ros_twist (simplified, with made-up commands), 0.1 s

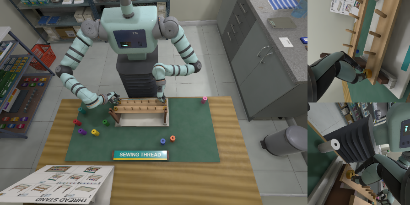R 378 -111 104, 7 42 -90, -96 28 5, 2, tips 13 29 104, 14 50 105, 6 37 62. L 377 200 104, 16 39 -91, -96 28 -5, 2, tips 13 -29 104, 13 -49 105, 6 -36 62. Base. Camera 830 178 913, -48 -5 -88, -1 100 -5

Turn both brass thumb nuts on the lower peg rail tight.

right_twist: {linear: {x: -0.005, y: 0.000, z: 0.002}, angular: {x: 0.00, y: 0.00, z: 0.00}}
right_gripper: {position: 0.002}
right_thumb: {thumb_x: 0.000, thumb_y: 0.000, thumb_z: 0.000}
right_index: {index_x: 0.000, index_y: 0.000, index_z: 0.000}
right_middle: {middle_x: 0.000, middle_y: 0.000, middle_z: 0.000}
left_twist: {linear: {x: -0.010, y: 0.005, z: 0.001}, angular: {x: -0.06, y: -0.04, z: 0.03}}
left_gripper: {position: 0.001}
left_thumb: {thumb_x: 0.000, thumb_y: 0.000, thumb_z: 0.000}
left_index: {index_x: 0.000, index_y: 0.000, index_z: 0.000}
left_middle: {middle_x: 0.000, middle_y: 0.000, middle_z: 0.000}
cmd_vel: {linear: {x: 0.000, y: 0.000}, angular: {z: 0.00}}
